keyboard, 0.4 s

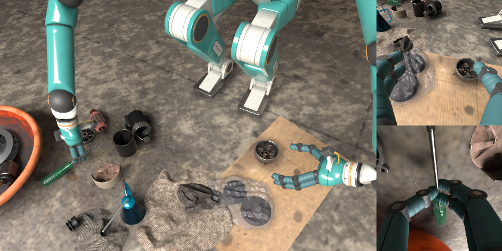R -402 803 522, -10 98 -19, 59 -10 -80, 0, tips 0 -10 145, 12 5 147, -12 3 145. L 247 691 418, -75 45 48, 54 1 84, 106, tips 0 62 145, 12 -61 147, -12 -61 147. Camera 846, -3 78 63, 100 4 0

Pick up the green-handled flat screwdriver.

R> d5 f15 w19 q5 middle 0 1 1 L> a19 r39 s59 q15 l1
